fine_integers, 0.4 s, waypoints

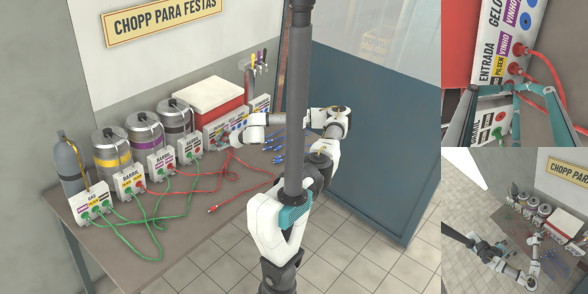R 687 -358 855, 82 0 -57, -55 26 -79, 7, tips 0 -9 195, 5 3 197, -10 11 198. Base. Camera -387 685 1973, 56 -56 -61, -70 -71 1
68695,-35760,85498,-13865,18020,-7254,726,0,-929,19531,487,306,19750,-1021,1105,19821,0,0,0

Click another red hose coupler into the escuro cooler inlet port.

70102,-35752,86195,-13628,17728,-7443,712,0,-562,19417,-1292,-769,19055,727,-437,19104,13,-4,1
